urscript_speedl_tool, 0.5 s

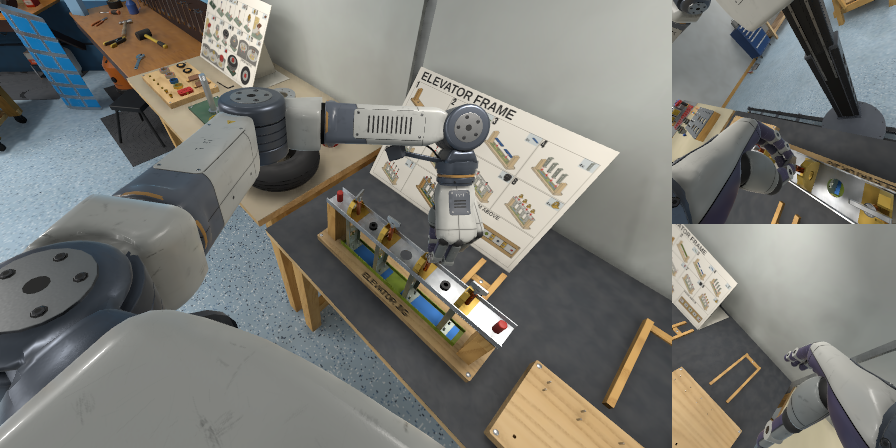R 580 144 -54, 0 100 0, 56 0 83, 96, tips 15 -12 123, 21 106 124, 4 106 125, -13 107 122, -28 104 102. L 186 472 304, 1 100 -1, -3 1 100, 1, tips 17 -41 123, 23 -59 125, 7 -55 123, -9 -41 57, -22 -40 52. Base. Camera 701, 0 79 62, 100 0 0

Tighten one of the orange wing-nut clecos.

speedl(in_tool([0.000, 0.000, 0.000, 0.00, 0.00, 0.00]), a=5) # right
rq_move(0) # right
set_thumb([0.000, 0.000, 0.000]) # right
set_index([0.000, 0.000, 0.000]) # right
set_middle([0.000, 0.000, 0.000]) # right
set_ring([0.000, 0.000, 0.000]) # right
set_little([0.000, 0.000, 0.000]) # right
speedl(in_tool([0.000, 0.002, -0.001, 0.00, -0.01, 0.08]), a=5) # left
rq_move(193) # left
set_thumb([-0.004, 0.026, 0.003]) # left
set_index([0.002, -0.011, 0.002]) # left
set_middle([-0.002, -0.019, 0.004]) # left
set_ring([-0.002, 0.002, 0.014]) # left
set_little([0.000, 0.003, 0.011]) # left
set_base([0.000, 0.000, 0.000])
